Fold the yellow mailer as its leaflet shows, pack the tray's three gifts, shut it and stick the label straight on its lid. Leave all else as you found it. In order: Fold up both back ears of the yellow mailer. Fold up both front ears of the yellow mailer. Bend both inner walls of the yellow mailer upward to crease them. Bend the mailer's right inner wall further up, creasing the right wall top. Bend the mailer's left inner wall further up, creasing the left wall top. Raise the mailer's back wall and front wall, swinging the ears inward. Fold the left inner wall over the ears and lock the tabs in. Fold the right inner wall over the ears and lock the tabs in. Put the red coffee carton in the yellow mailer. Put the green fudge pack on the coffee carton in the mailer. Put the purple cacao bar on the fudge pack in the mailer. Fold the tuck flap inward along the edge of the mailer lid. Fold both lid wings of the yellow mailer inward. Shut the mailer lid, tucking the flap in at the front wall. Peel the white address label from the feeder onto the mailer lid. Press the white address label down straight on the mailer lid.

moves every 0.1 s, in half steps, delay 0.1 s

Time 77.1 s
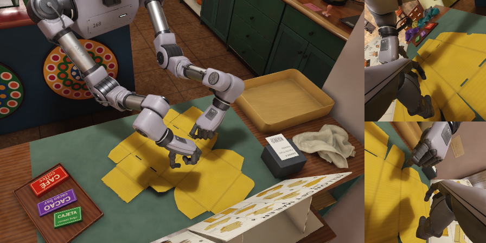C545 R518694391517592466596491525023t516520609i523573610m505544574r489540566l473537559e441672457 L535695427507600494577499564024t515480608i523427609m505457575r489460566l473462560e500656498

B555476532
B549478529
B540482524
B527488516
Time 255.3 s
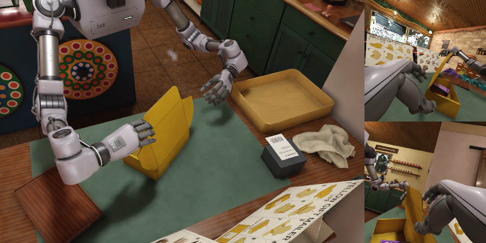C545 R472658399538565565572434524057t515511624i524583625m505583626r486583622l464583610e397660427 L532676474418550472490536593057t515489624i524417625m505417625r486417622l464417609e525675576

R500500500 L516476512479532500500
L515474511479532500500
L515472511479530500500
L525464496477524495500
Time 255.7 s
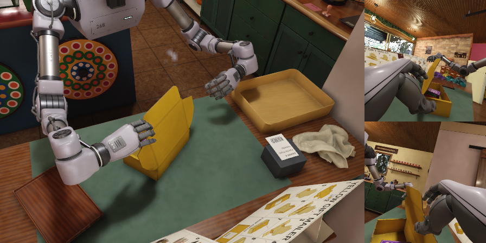C545 R472658399538566565572435524057t515511624i524583625m505583626r486583622l464583610e397660427 L535670477413547483510550586057t515489624i524417625m505417625r486417622l464417609e531672568

L541454478475516488500
L547450467478508485500
L540456468484502485500
L525472479490500491500
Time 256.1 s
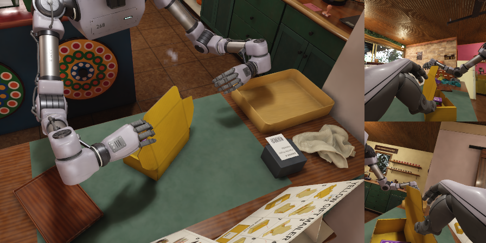C545 R472658399538566565572435524057t515511624i524583625m505583626r486583622l464583610e397660427 L544661472416552482522562576057t515489624i524417625m505417625r486417622l464417609e538667556

hold
hold
hold
R488498478 Lt500498500i500501500m500501500r500501500l500502500
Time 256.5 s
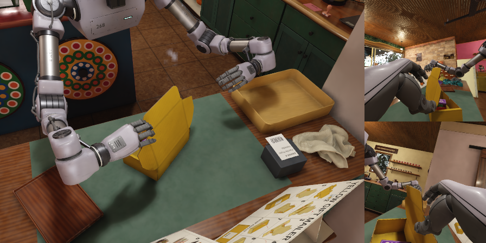C545 R472658399538566565572435524057t515511624i524583625m505583626r486583622l464583610e397660427 L545659471417553481523563575057t515489624i524417625m505417625r486417622l464417609e538666554

R477498454 Lt500495500i500504500m500504500r500504500l501505500
R469496445499500499500 Lt500491500i499508500m500508500r501508500l502508500
R471498455494502497500 Lt500490500i499510500m500510500r501510500l501505500
R472504480485506492500 Lt500498500i500501500m500503500r500505500l501504500
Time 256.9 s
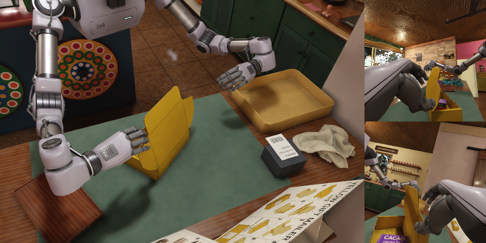C545 R467658389539566564571434524057t515511624i524583625m505583626r486583622l464583610e397654422 L545659471417553481522563575041t515481624i523425626m505425625r487425622l466425609e538666554

R473510503475508488500 Lt500491499i500505499m500502500r500505500l501505500
R472514515471508484500 Lt500501500i500502500r500502500l500501500
R473512518469510483500 Lt500498500i500505500m500505500r500503500l501503500
R473512518471510484500 Lt500497500i500502500m500501500
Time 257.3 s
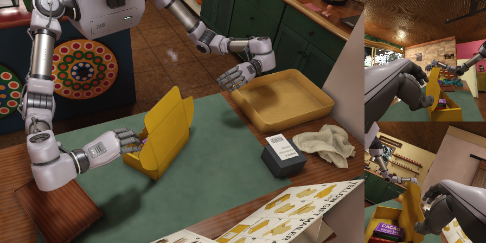C545 R462660390550572548566433533057t515511624i524583625m505583626r486583622l464583610e385659425 L545659471417553481522563575035t515478624i523429625m505428625r487429622l467428609e538666554

R474512520471510484500 Lt501481496i499509498m500504499
R475514518471510484500 Lt500500501i500501500m500502500
R474514517471510484500 L500500503497500497500t500497500i500502500m500502500
R473514518471508484500 L498506509492496485500t499508502i500496501m500500501
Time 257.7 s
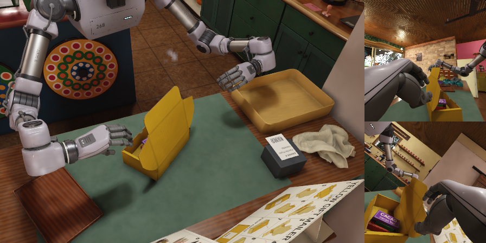C545 R457663393561574528562434543057t515511624i524583625m505583626r486583622l464583610e369661430 L545659471417553481523563574024t515471624i522433625m505431625r487430622l467430609e538666555

R474518520472508486500 L496512516487494472500
R487536526480504492500 L497514521486494465500
R500556533489498503500 L497514524484494464500
R514574538496492513500 L498514523483492463500
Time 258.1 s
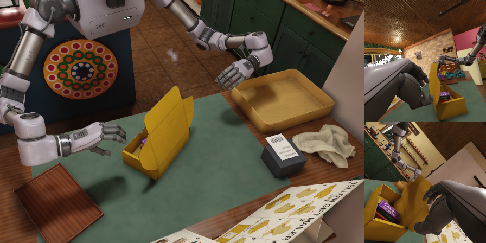C545 R454670398565575515560438551057t515511624i524583625m505583626r486583622l464583610e359662436 L545663474432568471534564569030t515475625i522431625m505431626r487430622l467430609e538666564

R519582542501490517500 L497514521484492464500
R522586541501492517500 L495516523484494464500
R520586540501494514500 L495516523484494464500
R523586540 L495516523483492463500
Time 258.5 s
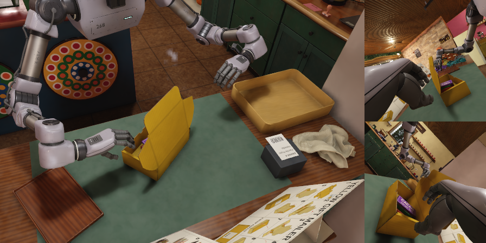C545 R458688407555581519563444554057t515511624i524583625m505583626r486583622l464583610e368672444 L545666478454579460547561564030t515475625i522431625m505431626r487430622l467430609e538665576

R522580539 L494516522483492465500
R519554533499500501500 L494518522483494465500
R515522528 L494518522484494464500
R514504523 L494516522484492464500
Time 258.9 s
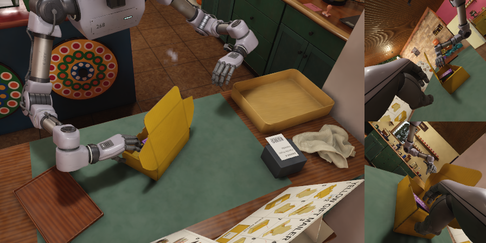C545 R462700414554582519564446555057t515511624i524583625m505583626r486583622l464583610e373679452 L545671483480582447560553560030t515475625i522431625m505431626r487430622l467430609e538660591

R511500529500502500500 L494518522486494465500
R513500539 L492520515492496471500
R516500545500504500500 L490524502500500476500
R519498547500504500500 L481538485513504480500
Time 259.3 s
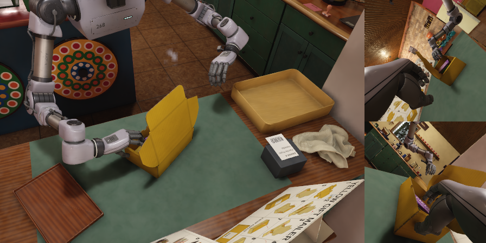C545 R465700421554582518564446554058t515510624i524583625m505583626r486583622l464583610e373682458 L544674485496582443568544559030t515475625i522431625m505431626r487430622l467430609e536656600

R519498550500504500500 L475552474526506480500
R521500551500504500500 L470556467533506479500
R522500550500504500500 L473550470530506479500
R522500550 L484532482521504486500
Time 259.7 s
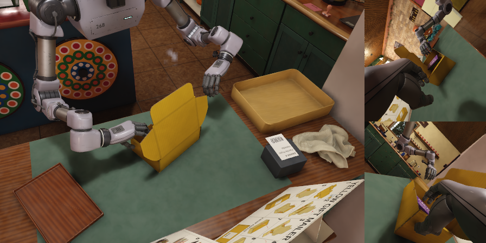C545 R469699431555582516566446552058t515510624i524583625m505583626r486583622l464583610e376686468 L539686480507591459576522562030t515476625i522430625m505431626r487431622l467430609e520679577

R518500543501502499500 L494514495
R516500533501502499500
R510498522500502500500
R493490502
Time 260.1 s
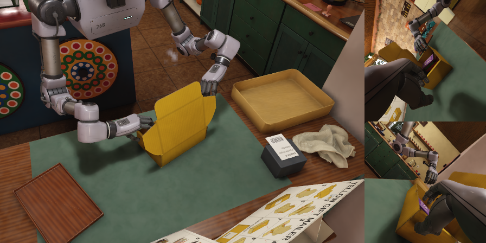C545 R472699439555582515567445551058t515510624i524583625m505583626r486583622l464583610e380689476 L538687480509592463577517562030t515476625i522430625m505431626r487431622l467430609e516681572

R477476484
R468444473
R467416470501500501500
R477414471513496506500
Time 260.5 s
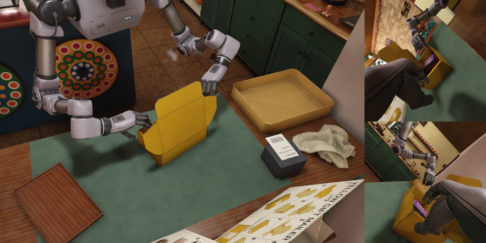C545 R466689434555582515567446550058t515510624i524583625m505583626r486583622l464583610e370684466 L538687479509592463577518562030t515476625i522430625m505431626r487431622l467430609e516681572

R487426469523492513500
R496436469531490517500
R499442469532490518500
R499444469535490518500
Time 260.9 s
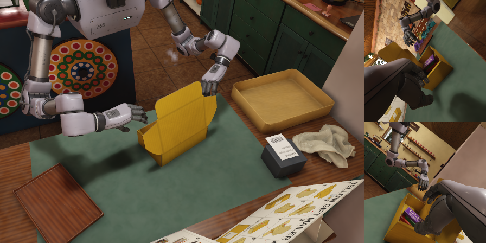C545 R464675429544583534570444544058t515510624i524583625m505583626r486583622l464583610e372678450 L538687479509592463577518562030t515476625i522430625m505431626r487431622l467430609e516681572

R499444469535490518500
R499448472532490518500
R499452475531490517500
R499470483517494511500
